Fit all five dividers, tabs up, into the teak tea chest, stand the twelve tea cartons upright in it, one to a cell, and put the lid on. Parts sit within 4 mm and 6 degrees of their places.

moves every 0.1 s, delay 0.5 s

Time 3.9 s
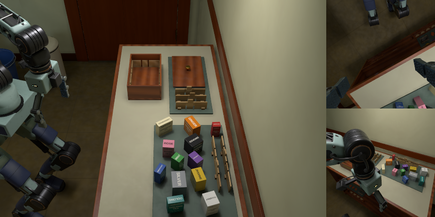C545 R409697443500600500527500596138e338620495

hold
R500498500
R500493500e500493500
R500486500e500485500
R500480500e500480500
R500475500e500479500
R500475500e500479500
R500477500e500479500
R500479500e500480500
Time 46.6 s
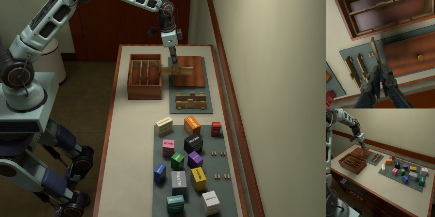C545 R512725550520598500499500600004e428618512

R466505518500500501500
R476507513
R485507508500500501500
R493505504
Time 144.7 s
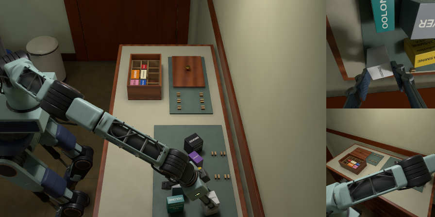C545 R540749392545588513471501596048e431655410

R488468537501490500500e485473503
R486477544501488500500e484477502
R485485547501486500500
R485491549501486501500
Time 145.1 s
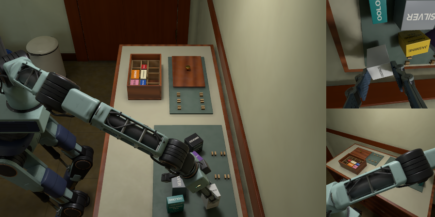C545 R539737393545588513470501595048e429647411

R484496549500486501500
R484499550500486500500
R484500551501486500500
R484500550501487500500
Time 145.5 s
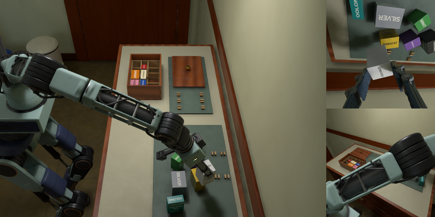C545 R534723408543588519457501590048e422633414

R484500549501487501500
R483499550501486501500
R484500550500486500500
R484500549500487500500
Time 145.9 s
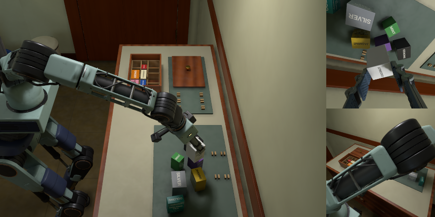C545 R527720430538588527439501580048e418626416

R484500549501487500500
R484500549501486500500
R484500550501486500500e508500507
R484500549500487500500e509500509
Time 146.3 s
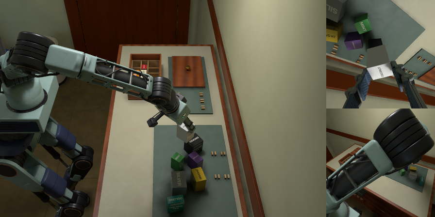C545 R519720452531588535424500565048e418622420

R483500549500487500500
R483499549500487501500
R484499549500487500500
R484500549501486500500
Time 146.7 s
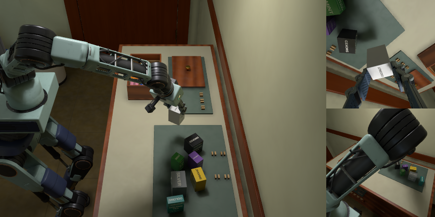C545 R512721474524588541413501548048e419619424

R484500549501487500500
R484501549500487500500
R483502550500488500500
R483504548500491500500
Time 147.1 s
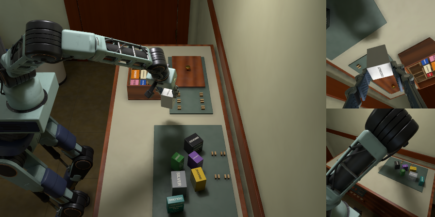C545 R504720496515588545405501530048e424619429

R485506544501494500500
R487508538501497500500
R491511527
R495511515500500500500
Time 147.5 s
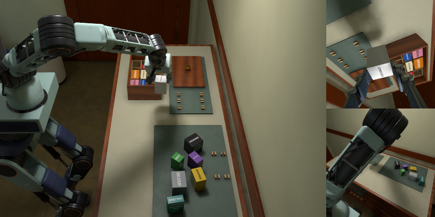C545 R497721518505588547401501510048e430620437

R498506505
R500501501
hold
hold
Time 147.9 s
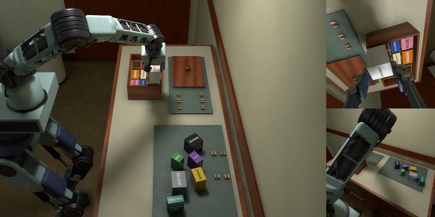C545 R490724537500588547400500500048e436621447

R500509500
R500519499
R500523499
R500520500
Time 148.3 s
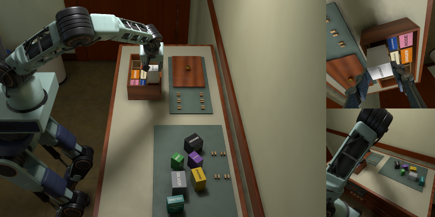C545 R488727541500588547400500500048e438622450

R499512500
R500505500
R500505499
R500508499
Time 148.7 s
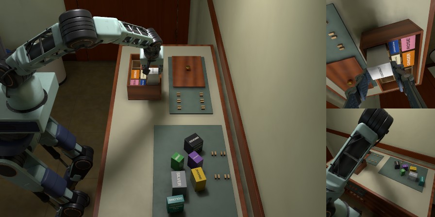C545 R489732541500588547400500500048e440624450

R500507500
hold
hold
hold
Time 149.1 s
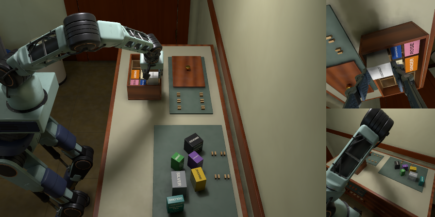C545 R489737541500588547400500500048e442626451

R500502500
R500504500
R500505500
R500504500
R500502500
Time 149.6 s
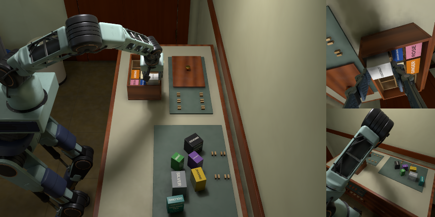C545 R489739541500588547400500500048e443628451

R500501500500500500510
R500500500500500500508
hold
hold
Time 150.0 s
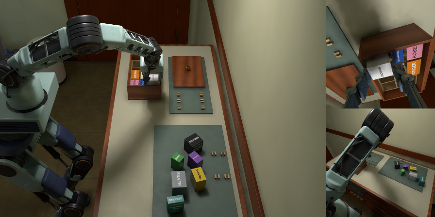C545 R489741541500588547400500500048e444628451

hold
hold
R500491498
R501483493500500500482
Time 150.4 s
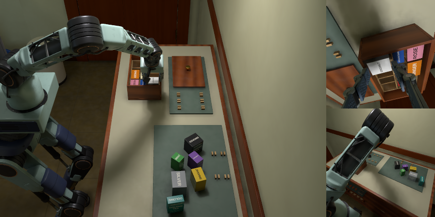C545 R489741541500588547400500500057e444629451

R503481479499502500500
R505484465498504500500e483489478
R507488455498508500500
R508494449496511501500
R508498447495514501500
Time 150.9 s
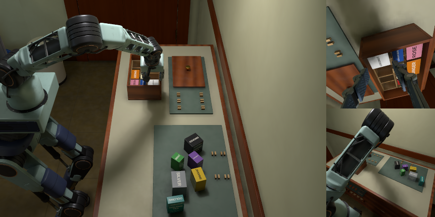C545 R489739540500588547400500500056e443628451

R507500448494515501500
R507502447494516502500
R508502448494516502500
R508502448494516502500
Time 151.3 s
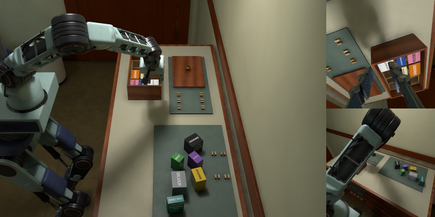C545 R491732524505590544400501509038e436622443

R507502448494516503500
R508502447495516503500
R508502446495516503500
R507502448495516504500
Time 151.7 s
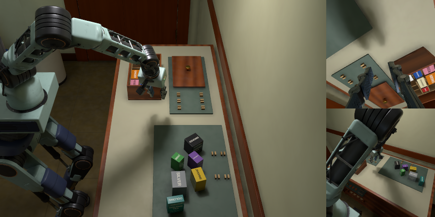C545 R495732501512593535405500532038e427616439

R507502448495516504500
R508502447495516504500
R508503446495516504500
R507503447495516504500
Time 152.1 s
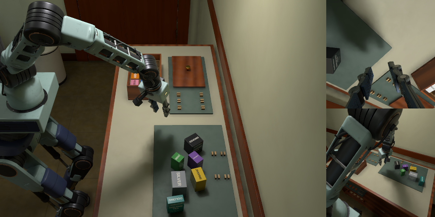C545 R499733477516596524416500554038e422612437

R507502448495516505500e506509493
R507502449496516505500
R507503447497517505500
R507503447497516505500
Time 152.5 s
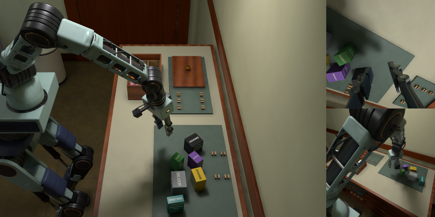C545 R502734454514598514432500573038e422612436

R507503447497516505500
R507504448497514504500
R508506449498512504500
R507509453499509503500
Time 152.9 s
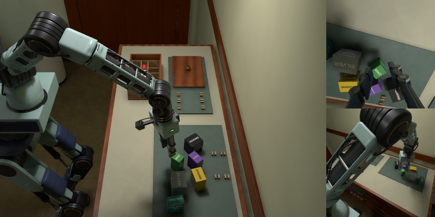C545 R505735431509599505452500588038e424617433

R506512459499505501500
R504513471498502500500
R503512484
R501507493499500500500
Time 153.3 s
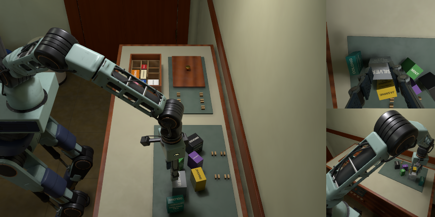C545 R509736408503600501473500596038e430626428

R500502498
hold
hold
hold
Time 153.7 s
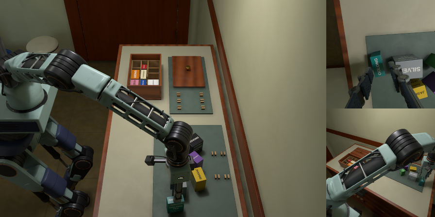C545 R511741392500600500480500598038e435638423

R500509500500502500500
R500517500500503500500
R500517500500502500500
R500512501
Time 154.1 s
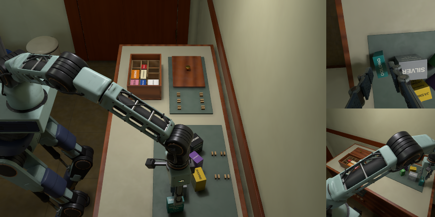C545 R511743391500600499480501598038e435640422

hold
R500502500
hold
R500500500500500500475
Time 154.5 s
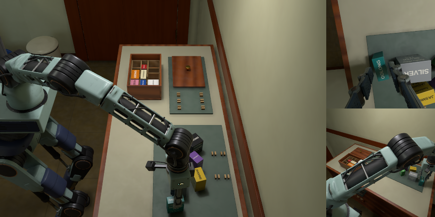C545 R511747391500600499482501598038e436642422

R500500500
hold
hold
hold
hold
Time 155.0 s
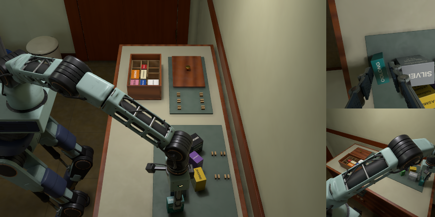C545 R511749391500600499483501598038e437644422

hold
hold
R500491500
R500480501
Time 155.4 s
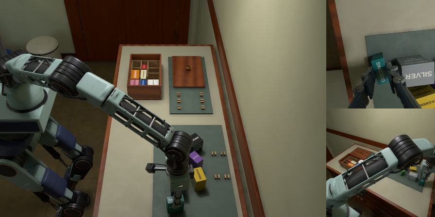C545 R511750391500600499483501598026e437644422

R499467504
R498460509500498500500
R497458520500496500500e488471509
R494462532500495501500e487469513
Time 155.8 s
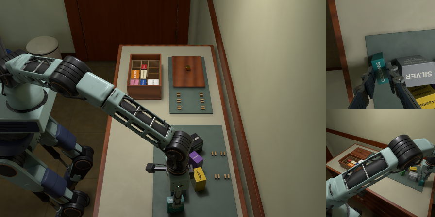C545 R511749391500600499483501598025e437644422

R493470541500492501500
R493478547501490501500
R492487551501489501500
R491493552501489501500
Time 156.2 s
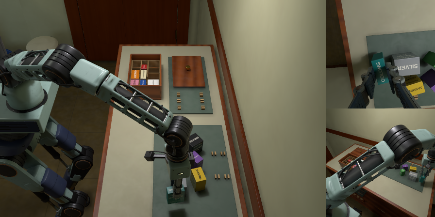C545 R511734394501600499480501598025e434635424

R491497552500488500500
R491499552500488500500
R491500553501488501500
R491500554501488501500
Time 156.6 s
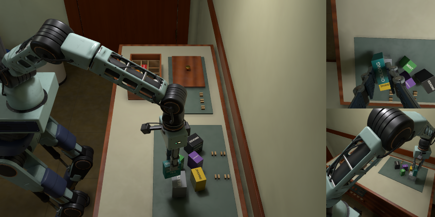C545 R507722413501600499468501595025e428621431

R491500553501488500500e497491514
R491499554501488500500
R491500553500488501500
R492500552500488500500
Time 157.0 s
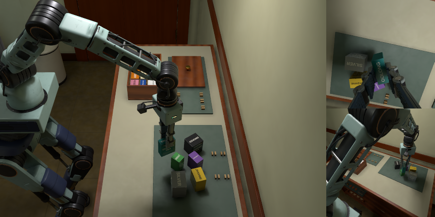C545 R503721436501600499452502588025e424612440

R491500552501488500500
R491499552501488500500
R491500553501488500500
R491500553500488501500
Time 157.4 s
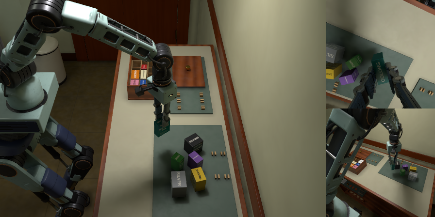C545 R499721460500600499436501577025e423608448

R491500553500487500500
R492500552501488500500e508503515
R491500553501488500500e510505515
R492500552501488500500
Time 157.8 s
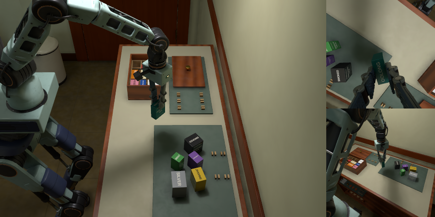C545 R495721483501600499423501564025e423606456

R491500553501488500500
R492500552501488500500
R492500552500488500500
R491500553500488500500
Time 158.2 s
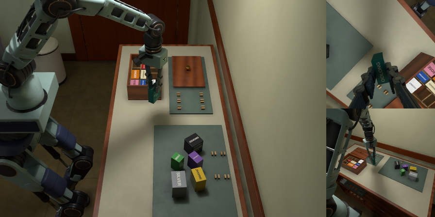C545 R490721506500600500413501549025e426606464

R491500553501488499500
R491500553501488499500
R491500552501489500500
R492501552501490500500e510518529
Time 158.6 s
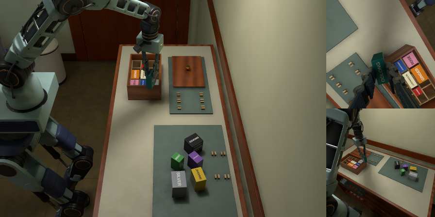C545 R486721530500600500405500531025e431609473

R492502552501491499500e509520531
R492504552500493499500
R492506548500495499500
R493509542501497499500
